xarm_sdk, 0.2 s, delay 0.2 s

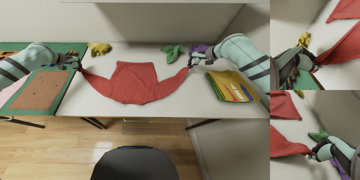R 629 -328 844, 0 0 -100, 92 39 0, 0, tips 13 29 106, 18 42 106, 3 41 106. L 635 349 809, 0 1 -100, -92 39 0, 0, tips 14 -30 105, 18 -43 106, 3 -38 105. Base. Head 0 41. Camera 220 0 1223, 53 0 -85, 0 -100 0
right.set_servo_cartesian([628.9, -327.6, 844.4, -179.8, 0.1, 113.0])
right.set_gripper_position(2)
right.move_thumb(13.3, 29.1, 105.5)
right.move_index(18.0, 42.2, 105.5)
right.move_middle(2.9, 41.4, 106.0)
left.set_servo_cartesian([635.3, 349.0, 809.0, -179.9, 0.4, -112.7])
left.set_gripper_position(0)
left.move_thumb(13.9, -30.3, 105.3)
left.move_index(18.3, -43.1, 105.7)
left.move_middle(3.5, -37.7, 105.1)
base.move(0.0, 0.0, 0.0)
head.move(0.1, 41.4)

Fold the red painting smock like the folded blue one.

right.set_servo_cartesian([627.5, -287.0, 888.9, -179.8, 0.0, 113.5])
right.set_gripper_position(0)
right.move_thumb(19.9, 74.4, 76.0)
right.move_index(14.1, 13.8, 87.6)
right.move_middle(5.3, 25.0, 95.7)
left.set_servo_cartesian([635.3, 349.0, 809.0, -179.9, 0.3, -112.7])
left.move_thumb(19.8, -73.9, 76.7)
left.move_index(14.3, -15.0, 87.8)
left.move_middle(5.5, -23.7, 95.7)
base.move(0.1, 0.1, 0.0)
head.move(0.0, 41.3)
